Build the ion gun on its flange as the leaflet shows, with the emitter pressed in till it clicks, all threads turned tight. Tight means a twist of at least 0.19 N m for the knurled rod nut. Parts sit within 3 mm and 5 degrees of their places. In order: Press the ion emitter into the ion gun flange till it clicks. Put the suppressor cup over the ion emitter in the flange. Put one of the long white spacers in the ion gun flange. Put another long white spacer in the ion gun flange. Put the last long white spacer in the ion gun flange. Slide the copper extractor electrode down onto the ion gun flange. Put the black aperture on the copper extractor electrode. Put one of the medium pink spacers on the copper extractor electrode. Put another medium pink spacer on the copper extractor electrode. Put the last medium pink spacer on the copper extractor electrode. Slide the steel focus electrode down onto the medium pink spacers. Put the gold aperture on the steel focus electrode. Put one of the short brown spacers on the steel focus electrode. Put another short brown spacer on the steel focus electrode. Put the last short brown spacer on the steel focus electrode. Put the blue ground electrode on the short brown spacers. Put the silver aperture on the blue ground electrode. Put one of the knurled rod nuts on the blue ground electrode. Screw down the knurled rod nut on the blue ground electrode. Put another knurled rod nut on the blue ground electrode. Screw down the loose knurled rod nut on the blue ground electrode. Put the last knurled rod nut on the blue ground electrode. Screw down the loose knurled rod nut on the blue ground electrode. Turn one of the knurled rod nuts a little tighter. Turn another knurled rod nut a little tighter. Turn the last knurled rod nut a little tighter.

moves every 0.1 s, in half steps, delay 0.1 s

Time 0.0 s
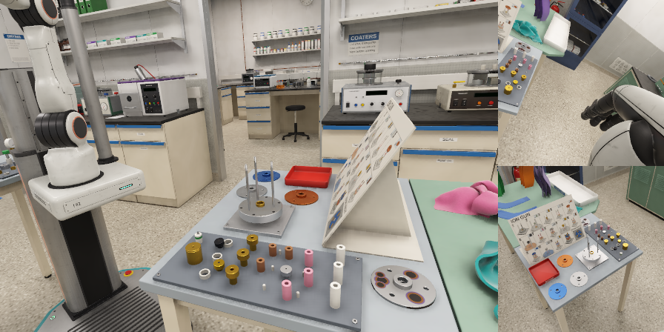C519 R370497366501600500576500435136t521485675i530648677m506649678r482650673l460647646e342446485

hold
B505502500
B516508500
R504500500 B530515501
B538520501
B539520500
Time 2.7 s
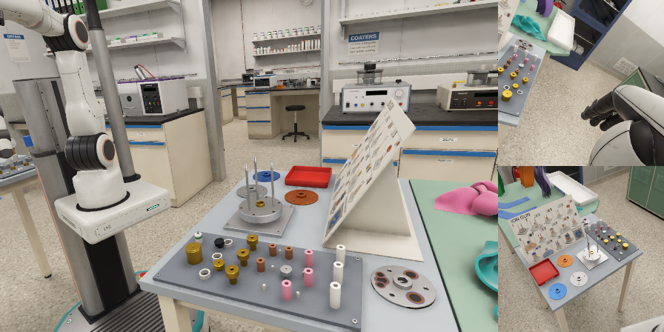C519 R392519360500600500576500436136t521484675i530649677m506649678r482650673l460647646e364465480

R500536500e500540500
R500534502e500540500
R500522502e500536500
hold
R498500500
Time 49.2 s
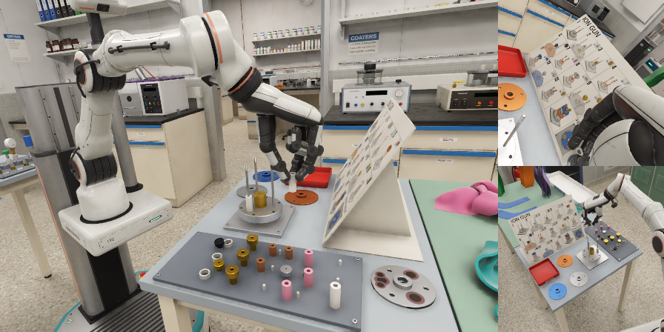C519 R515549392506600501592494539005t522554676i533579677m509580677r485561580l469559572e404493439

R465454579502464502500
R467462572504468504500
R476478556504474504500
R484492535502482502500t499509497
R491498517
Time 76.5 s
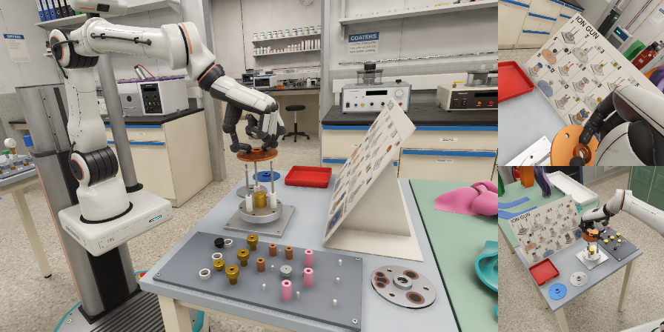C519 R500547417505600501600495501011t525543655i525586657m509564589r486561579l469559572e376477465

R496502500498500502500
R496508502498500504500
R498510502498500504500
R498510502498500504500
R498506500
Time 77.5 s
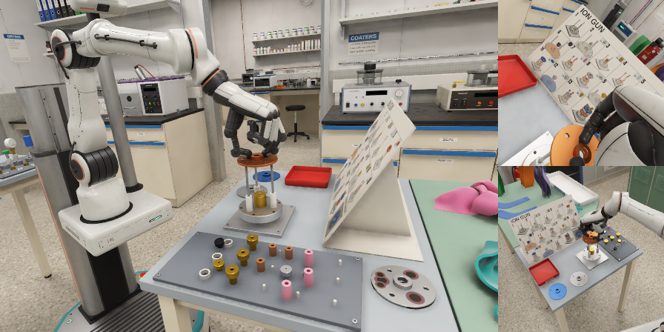C519 R500551418501600499600499501011t526543655i525586657m509564589r486561579l469559572e377477465

Rt500499500i500501500
Rt500498500
Rt500497500i500502500
Rt500497500i500503500
Rt499495500i499508500m500499502r500499502l500499502
Rt499495500i498511500m500499508r500496504
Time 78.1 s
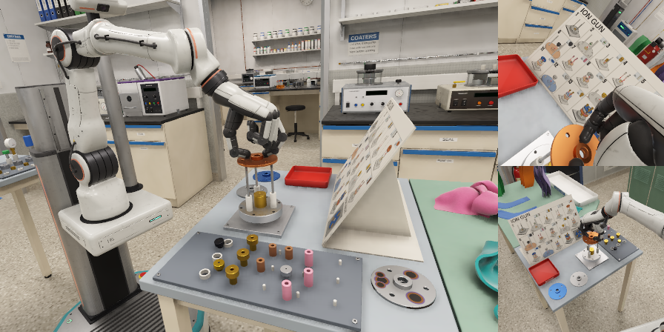C519 R499551418501600500600499501016t526540655i525589657m509564589r486561579l469559572e377477465

Rt499497500i498510500m500499508r500498508l501497507
Ri499507500m500500509r500499506l501499505
Rm500499508r500500504l501499503
Ri499501500m500499507r500500503l500500502
Rt499502499i499502500r500499506l501499506
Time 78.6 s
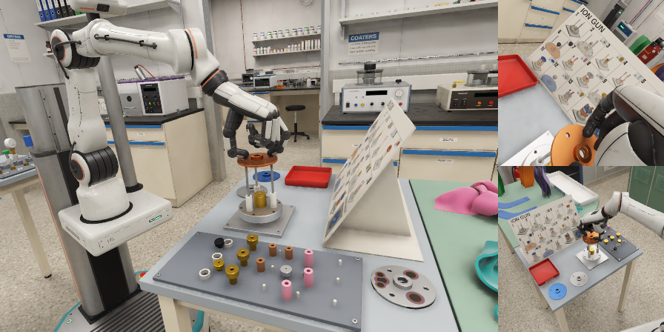C519 R499551418501600500600499501025t525536655i523600656m509562603r486558588l469556579e377477465

Rt500505498i501497499m500499500r500500504l501499504
Rt500509497i501492498m500500496r500501499l501500499
Rt501512496i502487496m500500495r500500496
R498496500t501510497m500500495r500500496l501501496
R498482500t499493502i499504502m500500503r500500503l500500503
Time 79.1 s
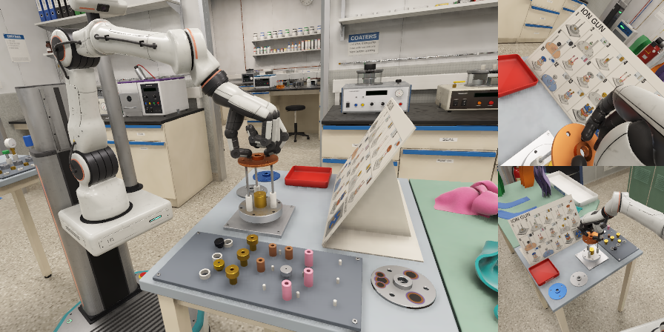C519 R499551418501600499600499501010t525545652i525591653m509562600r486557589l470556581e377477465

R498466500t499489503i499506503m500500503r500500503l500499504
R498458500t499489503i499506503m500500503
R498462500t500497501i500501501m500500503r500500502l500500502
R498478500
R498492500
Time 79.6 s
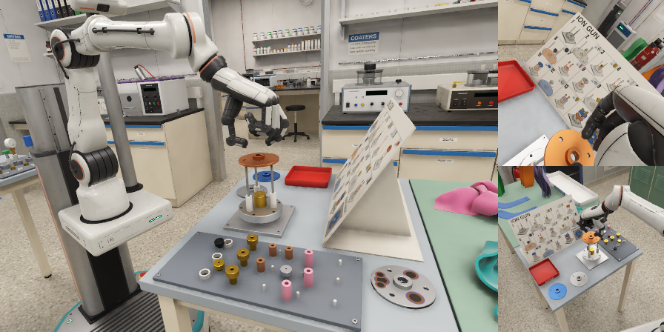C519 R499543418501600499600499501022t524535655i524597657m509562604r486557593l469555584e377477465

hold
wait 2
Rt500497505i499506508m500500506r500499502
Rt500484517i499522519m498506531r499498519l501497507
Rt501465521i501540520m497537560r497515555l502500536
Rt501458514i504538511m497572562r493563574l496533564
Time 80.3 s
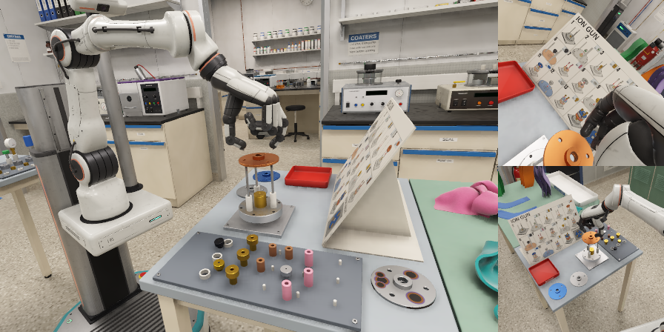C519 R499543418501600499600499501042t524525668i523614673m507563628r486554607l470553590e377477465

Rt498467503m499570536r497583555l488583554
Ri505509499m500544509r500566520l489586521
Rt498494498i504505499m500522500r502529500l496548496
Rr500516497l500519491
hold
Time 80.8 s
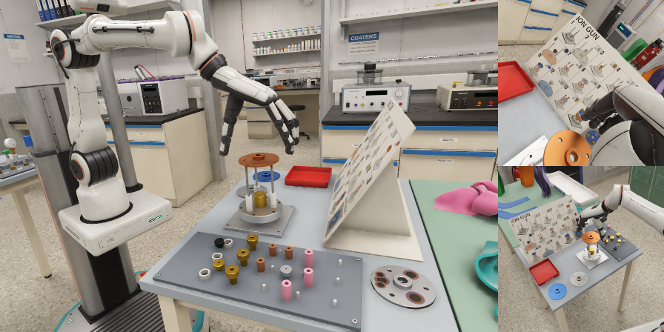C519 R499543418501600500600499501136t522485675i530647678m506646678r482641674l460640650e377477465

hold
hold
hold
R498510498t499505501i500499500r500498500l500498501
R498522498502500498500t499511502i500493501m500494500r500492500l500495503
R498528498i500488501m500489500r500487500l500495503
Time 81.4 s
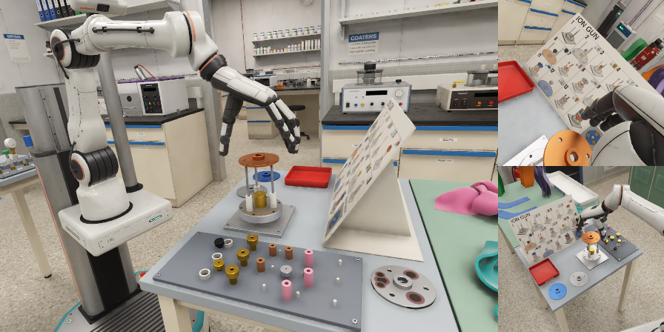C519 R499544418501600499600499501136t522486675i530648677m506649678r482649672l461643648e377477465

R496524498502502498500t500507500i500489500m500489499r500488500l499496502
R498514500t500504500i500496500m500496500r500494500
Rt500503500i500498500m500495500r500497500
Rt500506501i500496500m500497500
Rt500501500i500498500m500498500
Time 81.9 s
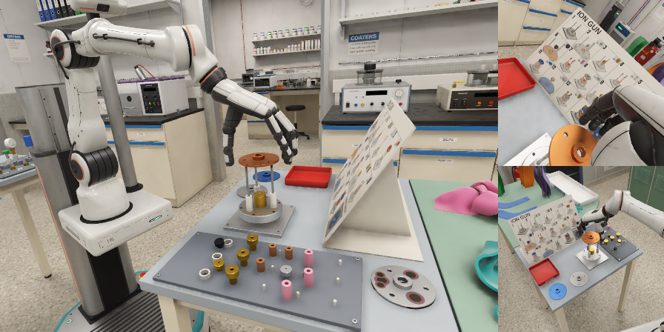C519 R500549417502600501600498500117t521498677i530635678m506637678r482635672l460636651e377477465

Rt500502500r500497500l501497501
Rt500499499i500498500m500498500l501498501
Rt500505500i500491500m500492500r500492500l500494502
Rt500510500i500488500m500488500r500489500l500493503
Rt500511500i500495500m500489500r500494500l500492502
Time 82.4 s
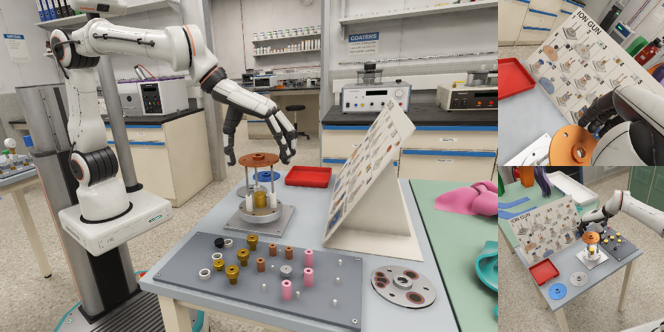C519 R500549418502600501600498500104t521503677i530627678m506629678r482628672l461631653e377477465

R496498500t500504500i500501500m500495500r500495500l500494501
Ri500498500m500500499r500496500l500495500
Rt500509500i500493500m500498499
Rt500517500i499489500m500495500
Rt501518500m500494500
Rt501519500i499488500m500493500r500499500l500499500
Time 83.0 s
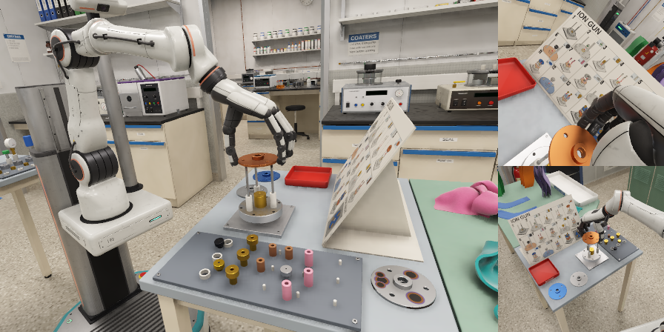C519 R499549418502600501600498500093t521510677i530624678m505624678r482619672l461622655e377477465

Rt501519499r500498500l500498500
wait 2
R498494500500490500500
R498490500500482500500
R498490498500474498500
R496492498500466500500
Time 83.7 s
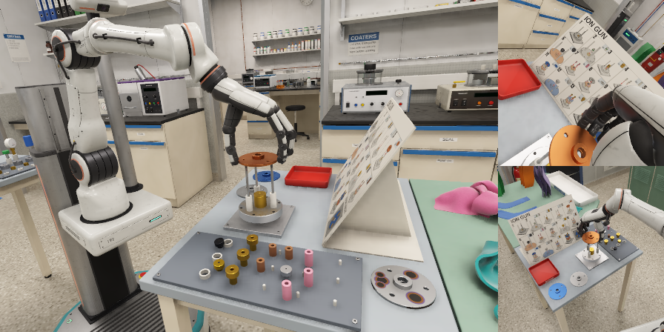C519 R500548418502600501599498510093t522510677i530624678m505624678r482618672l461620655e378478464

R496494498502464500500
R496496498502464500500
R494496498502462500500
R494496500502464502500
R496496500500468502500
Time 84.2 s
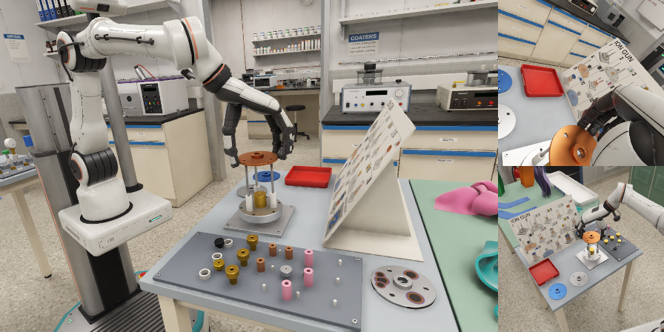C519 R499548417503600502590497544093t522510677i530624678m505624678r482618672l461620655e385480458

R496494500500476500500
R496494500502486500500
Rt499518499m501493499
hold
hold
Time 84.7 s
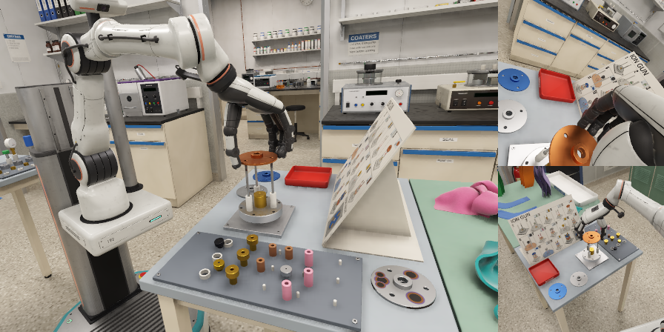C519 R499548417502600502582497557093t521510677i530624678m505624678r482618672l461620655e390482454

R498496500500502502500
R498498502496502502500
R498502504492504501500
R498504504
R496506500
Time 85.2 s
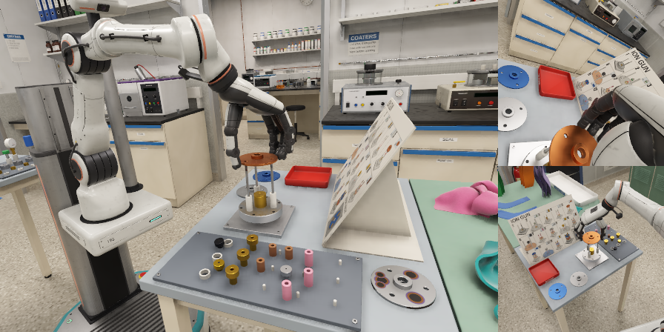C519 R499549418501600499583500555093t520510677i530624678m506624678r482618672l461620655e389482455

R498506498
R498504500t502518499
hold
hold
R496496500498500500500
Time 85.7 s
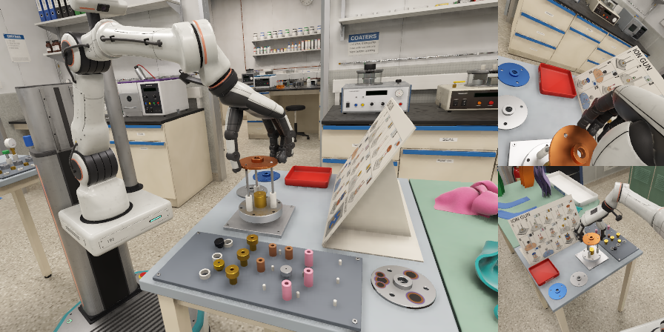C519 R499551418501600499583500555093t521510677i530624678m506624678r482618672l461620655e389481455

hold
hold
R498504500
R498516500
R498528500
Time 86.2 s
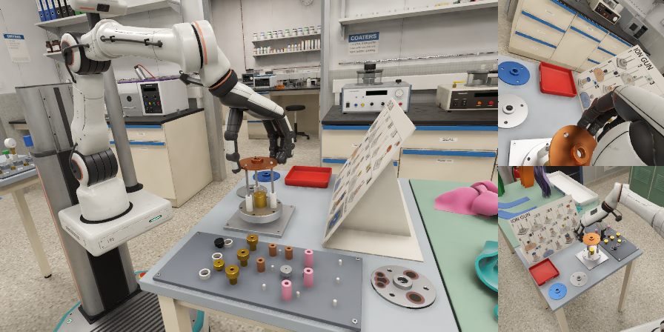C519 R499552418501600498583501555093t521510677i530624678m506624678r482618672l461620655e389481455

R498534500
R496538500500500498500
R496540502
R496540500
R498538500
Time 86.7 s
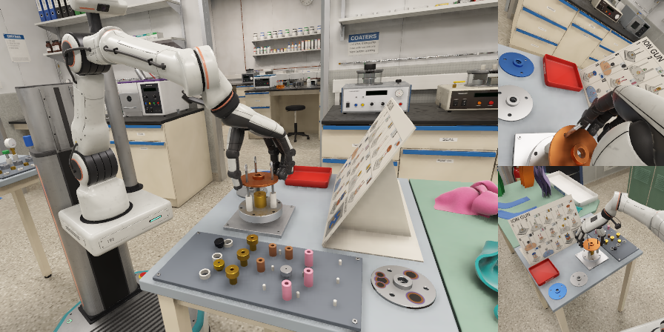C519 R499563418501600498583500555093t521510677i530624678m506624678r482618672l461620655e390482454

R498528500
R498516502
R496506500
hold
R498496500
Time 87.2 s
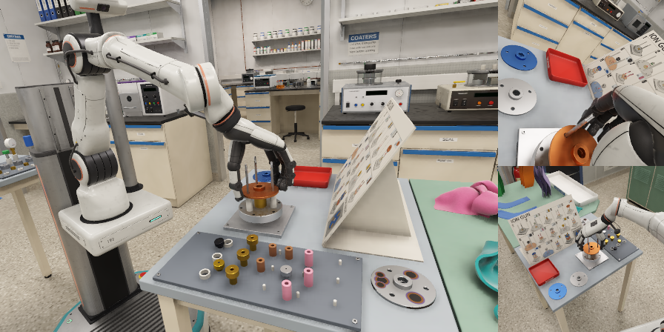C519 R499569418501600498583500555093t521510677i530624678m506624678r482618672l461620655e391482454

hold
R498498500t500514500i500491500m500495500
R498500500t500505500i500497500m500498500
Rt500499500i500501500m500501500r500501500
Rt500499500i500501500m500501500r500502500l500502500
R496500500t500499500i500502500m500502500r500503500l500503500
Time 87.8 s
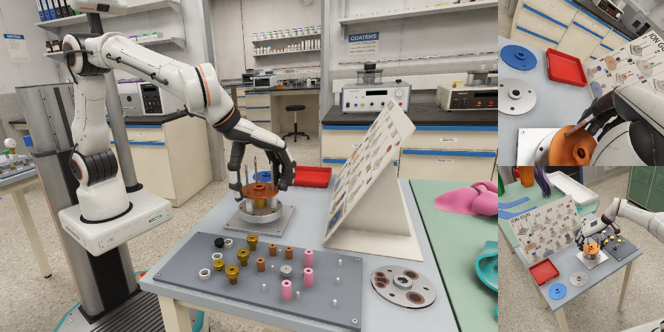C519 R499570418502600498583500555096t521508677i530625678m506624678r482618672l461620655e391482454

Rt500498500i500503500m500503500r500503500l500503500
Rt500494500i500506500m500506500r500507500l500506500
Rt500493500i500506500m500506500r500513500l501509498
Rt500495500
R498496500r500506500l500505498
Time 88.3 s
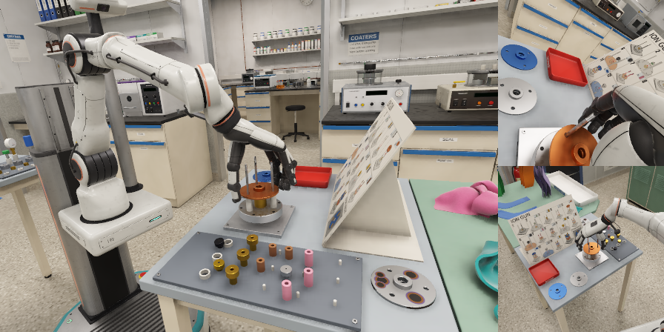C519 R499570418501600498583500555109t521501677i530632678m506631678r482630672l461629654e391482454

R498486500
R498470500t500501500
R498444500t500501500
R498424500
R498414500
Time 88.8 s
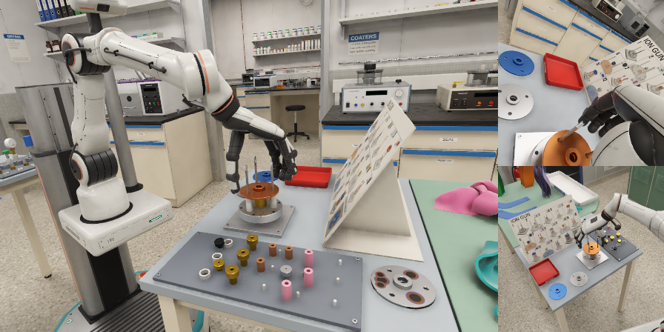C519 R499561417502600498583500555110t521501677i530632678m506632678r482633672l461632653e390482454

R498418500
R498440500
R498462500
R498484500
hold
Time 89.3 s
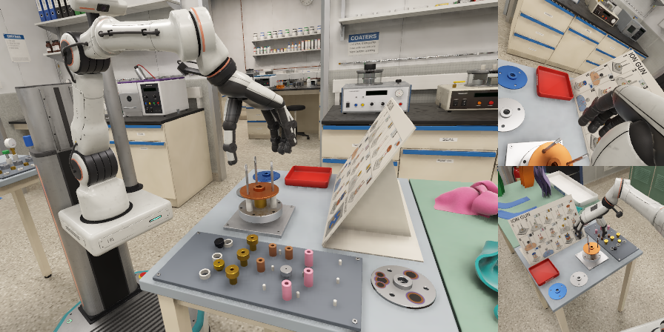C519 R499545418502600498583500555110t521501677i530632678m506632678r482633672l461632653e388481455

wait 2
Ri499500500
Rt500498500i498503500m500492499r500498500
Rt500493500i496508500m500467488r500476496l501491503
Rt500488500i494510500m502438458r502437472l505455499
Rt500487499i493509499m503444436r503430438l510425469
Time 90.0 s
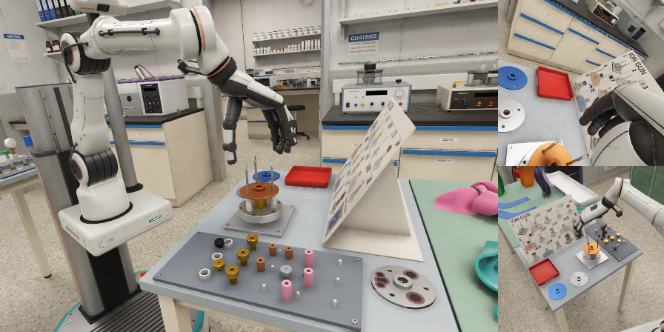C519 R499545418501600498583500555108t521498677i528636678m505618675r482625672l461630654e389481455

Ri495507498m503470445r503457432l508438435
Rt500496499r502488460l503475441
Ri500503499m500499491l499500466
Rr500500497l500502491
Rr500500497l501500497
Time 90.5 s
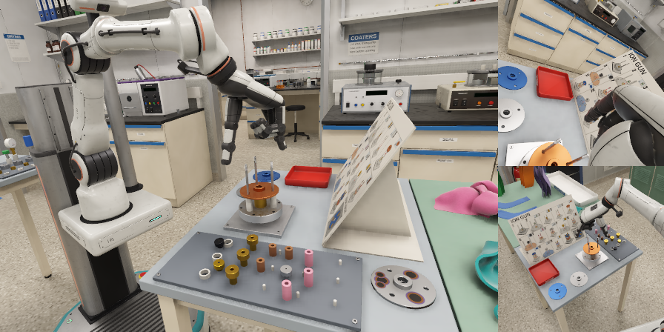C519 R499545418501600498583500555100t521484675i521648676m508562606r486557600l470554590e389481455

Rr500500497l501500497
Rr500500497l500500498
R496488500r500500497l500501498
R496474498t500505501i500496501
R491464493496510498500t501511502i500487502
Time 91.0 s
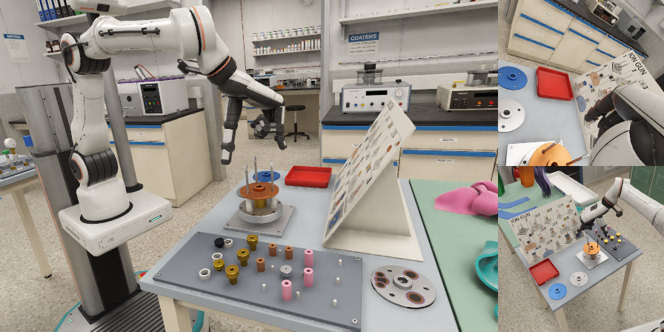C519 R499545418501600498583500555100t521484675i522649676m508562605r486557595l470555585e389481455

R485462485494524496500t500513501i500483502
R479468479492532495500t500513500i500486500
R476484478490534495500t500510500i500488500
R476502478488534495500t500511500i500488500
R478516477486534495500t500513500i500487500
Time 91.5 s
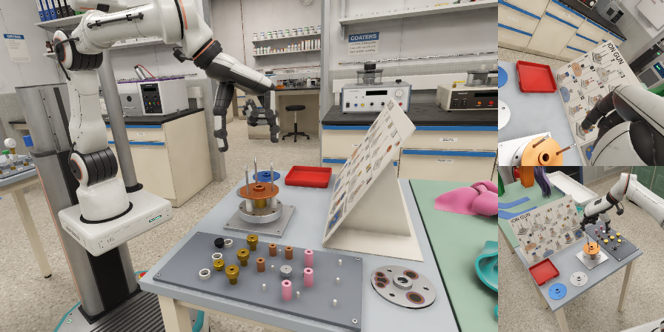C519 R495537413503600492593500536071t521502677i522627678m508562605r486557595l470555585e380478461

R478526477486534495500t500511500i500488500
R478532477486534497500t500510500i500488500
R480534479486534499500t500510500i500488500
R480536477486534499500t500510500i500488500
R480536477486536499500t500510500i500489500
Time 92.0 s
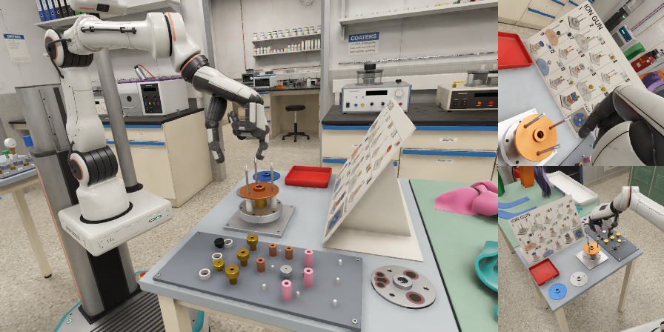C519 R490544406501598480600500503044t521519677i522607678m508562605r486557595l470555585e370476469

R480536477486534501500t500510500i500495500
R482536477486534501500t500511500i500496500
R484536477486534503500t500501499i500496499r500501499
R484536479486534503500t500506499i500489498m500500497r500501497l500500498
R482538477486534505500t500503500i499499500m500500501r500500499l501500500
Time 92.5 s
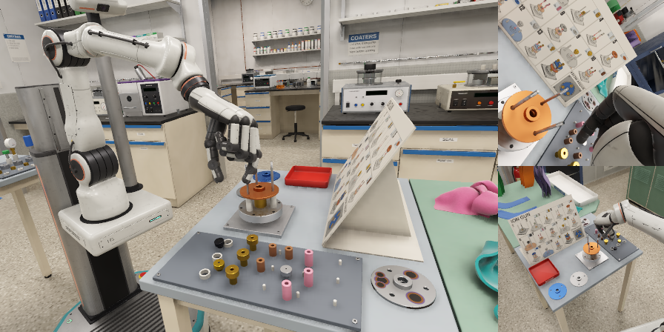C519 R485554398491595471595499470024t521534677i522597678m508562605r486557594l470555585e367476471

R482538475486534507500t500506499i500497499m501500500r500500499l500500499
R484538473486536507500t499499501i499504501m500500502r500500501l500500501
R486538473486536507500t500500501
R484538473489534509500t500499501
R484540473489534509500
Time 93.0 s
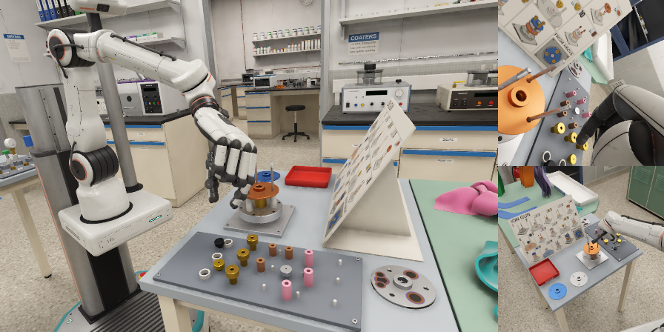C519 R480564391476591466580498439021t521536677i522595678m509561605r486557593l469555584e374477468

R484544473489534509500
R489542481491524509500
R493538490494512506500
R496524496
R496510498
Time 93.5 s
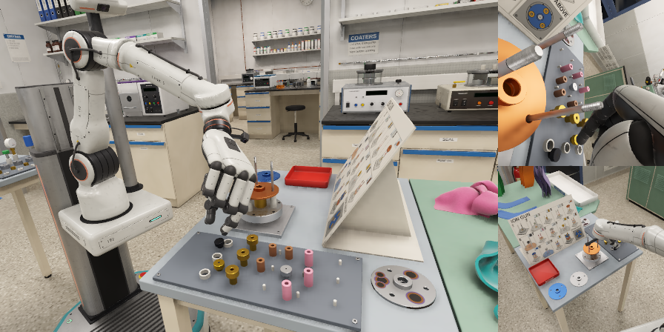C519 R476575385462587468562498422021t521537677i521596678m509561605r486557594l469556584e386479464

R496500500500500500500
hold
hold
R498504500
R498514500i501500500
R498524500
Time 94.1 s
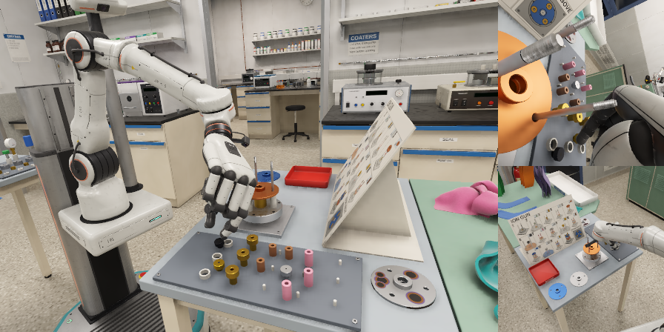C519 R476577385462587468562498422021t521537677i521596678m509561605r486557594l469556584e387480464

R498528500
R498526500i499500500
R498522500
R498514500
hold
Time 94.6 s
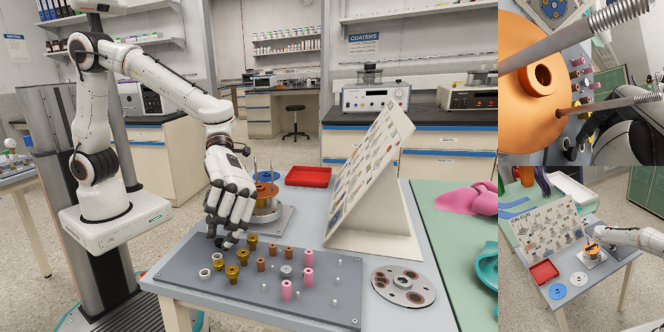C519 R476584385462587468562498421021t521537677i522596678m509562605r486557594l469556584e390480463

hold
Rt500502500i500499500
Rt500506500i500494500
hold
Rt500506500i500494500
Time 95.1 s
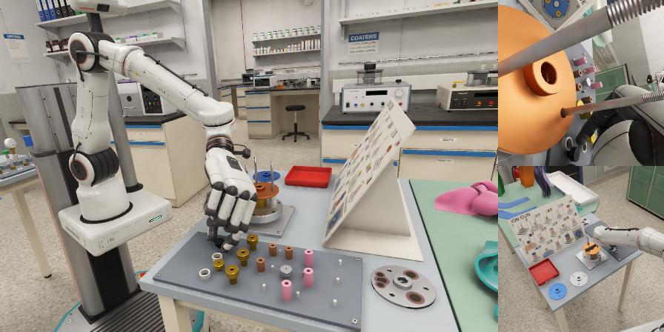C519 R476585385462587468562498422016t521540677i522593678m509561605r486557594l469556584e390481462

Rt500505500i500494500
Rt500505500i500494500
Rt500505500i501493500
Rt500501499i500497499
Rt500505498i500494498m500500499r500500499l501500499
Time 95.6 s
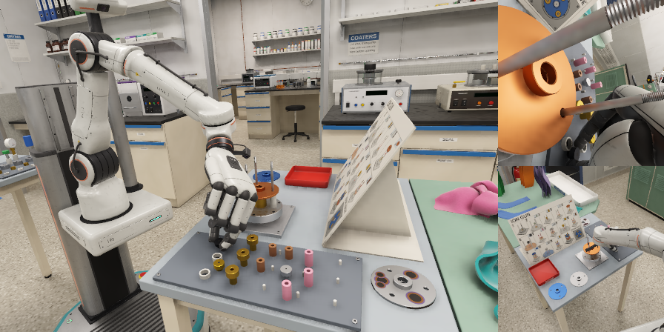C519 R476585385462587468562498422006t521546677i522586679m509562605r486557594l469556584e390481462

Rt501510497i501491497m500500496r500500496l501501496
Rt501513497i502489497m500500495
Rm500500495r500500496l501501496
Rm500500495r500500496l501501497
Rm500500496r500500496l501501497
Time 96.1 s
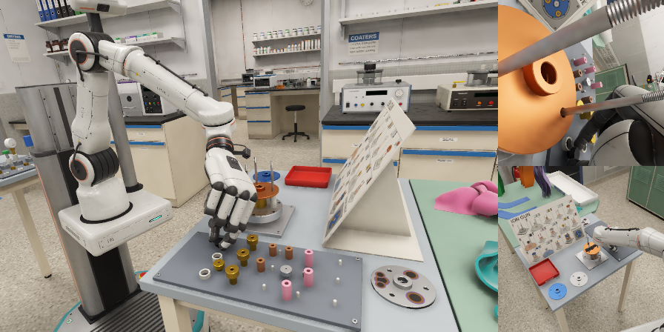C519 R476585385462587468562498422005t521547677i523585678m509562600r486557589l470557580e390481462

Ri501488496m500500496r500501496l500501497
Rm500500496r500501496l500501497
R498490500
R498474500m500500496r499501496l500501497
R500454506500494500500
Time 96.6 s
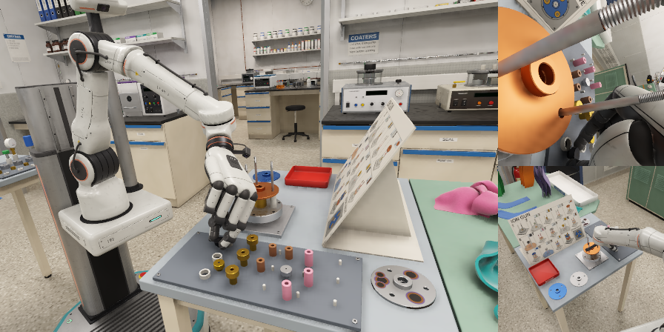C519 R476583385462587468562498422005t521547677i522585678m509562594r486558583l470558575e390480463

R507438516500486500500i502489497m500501496r499501497l500501498
R514430527500476500500r500502498
R518434535502468500500
R519438537502464500500
R519440537500464500500
